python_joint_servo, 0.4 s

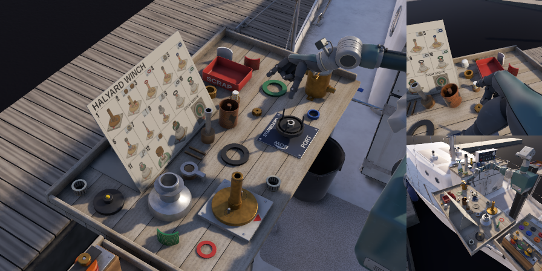R joints 88 90 -86 112 84 -39 64, 539 -326 173, 28 60 -75, 91 -42 0, 72, tips 15 -12 123, 16 104 124, 6 45 82, -10 40 78, -22 40 83. Torso joints 662. Base. Camera 44 729 1094, 42 -57 -71, -80 -61 1
arm.servo_j([1.530, 1.573, -1.502, 1.953, 1.464, -0.673, 1.119])
arm.gripper.move(0.072)
arm.move_thumb(0.015, -0.012, 0.123)
arm.move_index(0.016, 0.104, 0.124)
arm.move_middle(0.006, 0.045, 0.082)
arm.move_ring(-0.010, 0.040, 0.078)
arm.move_little(-0.022, 0.040, 0.083)
torso.move(0.662)
base.move(0.000, 0.000, 0.000)

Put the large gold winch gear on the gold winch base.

arm.servo_j([1.527, 1.573, -1.504, 1.950, 1.464, -0.667, 1.116])
arm.gripper.move(0.068)
arm.move_thumb(0.015, -0.008, 0.124)
arm.move_index(0.016, 0.101, 0.125)
arm.move_middle(0.006, 0.044, 0.075)
arm.move_ring(-0.010, 0.041, 0.066)
arm.move_little(-0.021, 0.039, 0.059)
